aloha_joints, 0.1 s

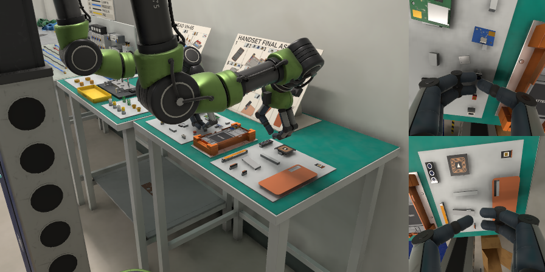R joints 8 0 100 41 -103 90, 459 -204 97, 0 0 -100, 0 -100 0, 10, tips 0 -14 129, 12 13 131, -12 13 131. L joints -7 -2 88 40 -80 96, 448 108 11, 0 0 -100, 8 -100 0, 0, tips 0 9 129, 12 -9 131, -12 -7 130. Torso joints 735. Base. Camera -229 -817 527, 54 73 -43, 80 -60 -2
[-0.116, -0.036, 1.535, 0.696, -1.389, 1.678, 0.00, 0.000, 0.009, 0.129, 0.012, -0.009, 0.131, -0.012, -0.007, 0.130, 0.140, -0.002, 1.750, 0.711, -1.794, 1.575, 0.08, 0.000, -0.014, 0.129, 0.012, 0.013, 0.131, -0.012, 0.013, 0.131, 0.735, 0.000, 0.000, 0.000]

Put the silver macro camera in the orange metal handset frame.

[-0.140, -0.028, 1.545, 0.692, -1.386, 1.706, 0.00, 0.000, 0.007, 0.128, 0.012, -0.006, 0.129, -0.012, -0.008, 0.130, 0.141, -0.002, 1.750, 0.711, -1.794, 1.575, 0.08, 0.000, -0.014, 0.129, 0.012, 0.013, 0.131, -0.012, 0.013, 0.131, 0.735, 0.000, 0.000, 0.000]
